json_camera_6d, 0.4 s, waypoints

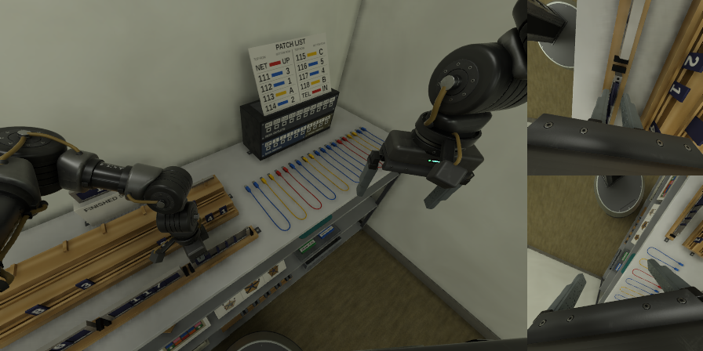R 244 35 382, 0 68 73, -97 -17 16, 110. L -199 239 633, 0 68 73, -57 -60 56, 22. Camera 709, 0 -68 -73
{"right": {"position": [0.244, 0.035, 0.382], "rotation": [-0.236, 0.709, -0.664, -0.972, -0.174, 0.159], "gripper": 0.110}, "left": {"position": [-0.199, 0.239, 0.633], "rotation": [-0.821, 0.415, -0.392, -0.570, -0.600, 0.561], "gripper": 0.022}}

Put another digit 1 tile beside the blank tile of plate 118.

{"right": {"position": [0.244, 0.036, 0.382], "rotation": [-0.237, 0.709, -0.664, -0.971, -0.176, 0.160], "gripper": 0.110}, "left": {"position": [-0.248, 0.192, 0.649], "rotation": [-0.821, 0.415, -0.392, -0.571, -0.599, 0.561], "gripper": 0.022}}
